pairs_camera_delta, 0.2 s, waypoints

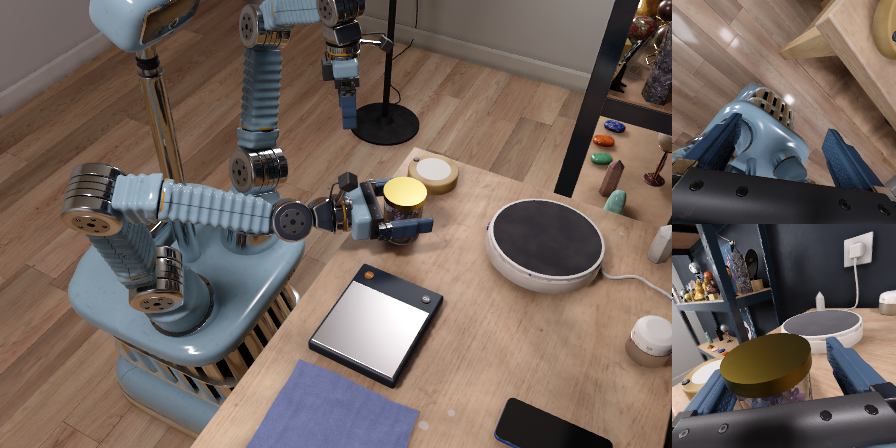R 141 -34 1151, 98 -12 17, 21 69 -69, 94. L 24 -234 1372, 7 81 58, 7 57 -82, 94. Camera 1743, 1 -71 -70

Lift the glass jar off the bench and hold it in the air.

R: position x=+0 y=+1 z=+2 rotation rx=+0.0 ry=-0.4 rz=+0.4 | L: position x=+0 y=+0 z=+0
